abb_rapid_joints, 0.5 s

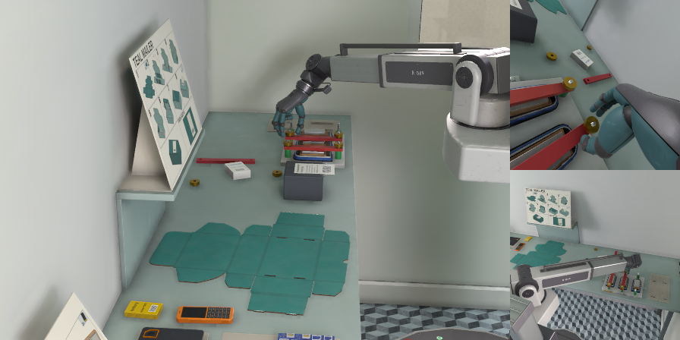R joints 44 79 211 38 -75 -88, 620 -392 69, 0 1 -100, 81 58 0, 44, tips 15 18 122, 23 77 123, 6 77 123, -9 31 78, -19 32 70. Torso joints 697. Base. Camera 250 2149 941, 17 -91 -37, -98 -19 0
MoveAbsJ [43.9,79.3,210.8,37.9,-75.4,-87.9], vmax, fine, tool0;
g_MoveTo 44.0;
Set_thumb [15.0,17.8,122.2];
Set_index [23.4,76.6,122.9];
Set_middle [6.3,77.1,122.6];
Set_ring [-8.8,31.4,78.4];
Set_little [-18.5,32.3,70.3];
Set_torso [696.8];
Set_base [0.0,0.0,0.0];

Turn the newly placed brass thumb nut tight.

MoveAbsJ [40.6,79.2,204.2,37.6,-73.0,-85.6], vmax, fine, tool0;
Set_thumb [15.1,19.0,122.1];
Set_middle [6.2,76.5,122.5];
Set_ring [-9.1,31.6,78.1];
Set_little [-18.0,32.5,70.3];
Set_base [0.1,0.0,0.0];
